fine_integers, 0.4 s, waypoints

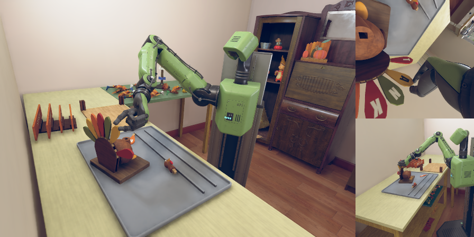R 575 -308 220, 94 -32 -13, 23 85 -47, 2, tips 15 35 124, 15 60 126, 6 43 75, -10 40 66. Base. Camera 1066 76 495, -87 -33 -37, -38 92 6
57530,-30754,22047,-1438,17377,-6119,198,1481,3476,12389,1546,6008,12588,614,4339,7453,-1032,4014,6639,0,0,0

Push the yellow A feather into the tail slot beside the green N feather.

57481,-31103,21988,-1468,17199,-6060,0,1453,3544,12441,1645,5611,12487,608,4342,7416,-1043,4013,6608,0,0,-3
